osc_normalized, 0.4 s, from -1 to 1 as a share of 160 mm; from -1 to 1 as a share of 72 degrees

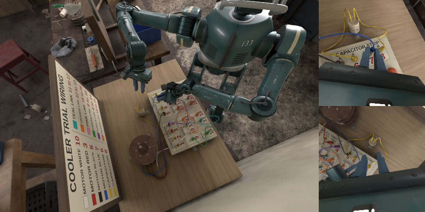R 418 -329 982, 32 -1 -95, 0 -100 1, 25. L 369 -251 858, 18 -68 -71, -97 -25 0, 12. Base. Camera 698 -46 1598, -35 -23 -91, -40 91 -8

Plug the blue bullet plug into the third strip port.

[0.000, 0.000, 0.000, 0.000, 0.000, 0.000, 0.54, 0.007, 0.006, -0.041, -0.009, 0.004, 0.000, 0.99, 0.000, 0.000, 0.000]
